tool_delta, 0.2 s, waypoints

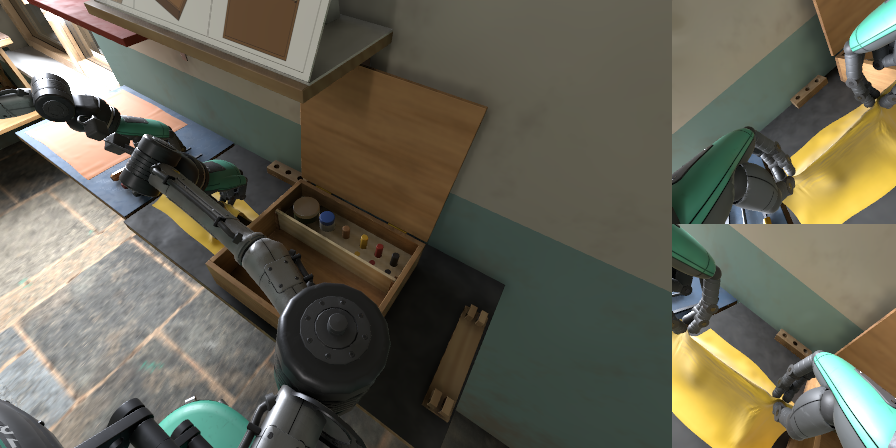R -215 475 428, -8 100 5, 48 -1 88, 3, tips 16 40 122, 24 56 124, 6 60 124, -10 43 56, -22 42 51. L -350 474 526, 6 100 -7, -71 0 -71, 0, tips 16 -42 122, 23 -55 124, 6 -59 123, -10 -43 56, -22 -42 51. Base. Camera 566, 2 78 62, 100 -3 0

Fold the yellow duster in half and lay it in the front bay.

R505492452500500499497t500503499i500498499m500499500r500500500l500500500 L508509453500500500500t500498499i500502499m500500500r500500500l500500500 B500500500
